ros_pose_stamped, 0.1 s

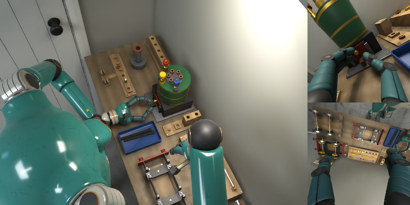R 295 -303 405, 1 -1 -100, 0 100 -1, 126, tips 0 -75 146, 12 74 147, -12 74 147. L 435 83 55, 97 -25 -1, -21 -75 -63, 20, tips 0 19 145, 12 -18 147, -12 -18 147. Base. Camera 30 -445 1277, 31 38 -87, 80 -61 2
right_pose: {position: {x: 0.2947, y: -0.3025, z: 0.4046}, orientation: {x: 0.000, y: 1.000, z: -0.003, w: 0.003}}
right_gripper: {position: 0.1261}
right_thumb: {thumb_x: 0.0000, thumb_y: -0.0749, thumb_z: 0.1456}
right_index: {index_x: 0.0115, index_y: 0.0737, index_z: 0.1467}
right_middle: {middle_x: -0.0115, middle_y: 0.0737, middle_z: 0.1467}
left_pose: {position: {x: 0.4346, y: 0.0831, z: 0.0550}, orientation: {x: -0.635, y: 0.321, z: -0.687, w: 0.147}}
left_gripper: {position: 0.0195}
left_thumb: {thumb_x: 0.0000, thumb_y: 0.0190, thumb_z: 0.1454}
left_index: {index_x: 0.0115, index_y: -0.0176, index_z: 0.1466}
left_middle: {middle_x: -0.0115, middle_y: -0.0177, middle_z: 0.1468}
base: {forward: 0.0000, left: 0.0000, turn_left: 0.000}

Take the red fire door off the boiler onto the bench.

right_pose: {position: {x: 0.2945, y: -0.3024, z: 0.4048}, orientation: {x: 0.000, y: 1.000, z: -0.003, w: 0.003}}
right_index: {index_x: 0.0115, index_y: 0.0736, index_z: 0.1468}
right_middle: {middle_x: -0.0115, middle_y: 0.0736, middle_z: 0.1468}
left_pose: {position: {x: 0.4381, y: 0.0824, z: 0.0529}, orientation: {x: -0.636, y: 0.322, z: -0.685, w: 0.146}}
left_gripper: {position: 0.0199}
left_thumb: {thumb_x: 0.0000, thumb_y: 0.0193, thumb_z: 0.1461}
left_index: {index_x: 0.0115, index_y: -0.0173, index_z: 0.1465}
